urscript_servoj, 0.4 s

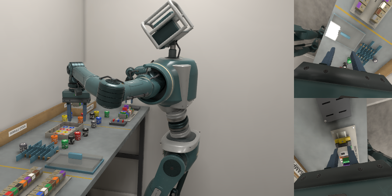R joints 97 73 -109 94 -88 77 -79, 443 -436 967, 1 1 -100, -99 -16 -1, 28. L joints 125 87 -115 125 -82 98 -26, 327 371 1080, -1 0 -100, 90 43 -1, 50. Torso joints 458. Base. Camera -358 1384 1457, 34 -91 -23, -93 -35 4
servoj([1.6974, 1.2717, -1.9102, 1.6326, -1.5419, 1.3389, -1.3801]) # right
rq_move(191) # right
servoj([2.1832, 1.5174, -2.0008, 2.1815, -1.4358, 1.7131, -0.4597]) # left
rq_move(140) # left
set_torso([0.458])
set_base([0.000, 0.000, 0.0000])

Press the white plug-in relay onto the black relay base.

servoj([1.6919, 1.2720, -1.9077, 1.6335, -1.5403, 1.3343, -1.3796]) # right
rq_move(221) # right
servoj([2.1846, 1.5169, -1.9993, 2.1810, -1.4342, 1.7147, -0.4595]) # left
set_base([0.000, 0.000, 0.0005])
